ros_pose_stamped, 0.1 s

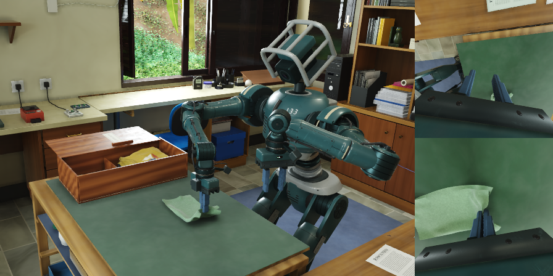R 484 36 66, 1 6 -100, 0 100 6, 3. L 402 277 227, 0 0 -100, 94 -33 0, 38. Base. Camera 1230 1089 764, -55 -77 -32, -82 57 3
right_pose: {position: {x: 0.4839, y: 0.0362, z: 0.0661}, orientation: {x: -0.001, y: 0.999, z: 0.031, w: 0.007}}
right_gripper: {position: 0.0028}
left_pose: {position: {x: 0.4021, y: 0.2772, z: 0.2273}, orientation: {x: 0.816, y: 0.578, z: -0.001, w: 0.000}}
left_gripper: {position: 0.0384}
base: {forward: 0.0000, left: 0.0000, turn_left: 0.000}

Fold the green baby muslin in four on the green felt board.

right_pose: {position: {x: 0.4838, y: 0.0231, z: 0.0790}, orientation: {x: -0.003, y: 0.998, z: 0.065, w: 0.007}}
right_gripper: {position: 0.0000}
left_pose: {position: {x: 0.4021, y: 0.2771, z: 0.2273}, orientation: {x: 0.816, y: 0.578, z: -0.001, w: 0.000}}
base: {forward: 0.0000, left: -0.0002, turn_left: 0.000}
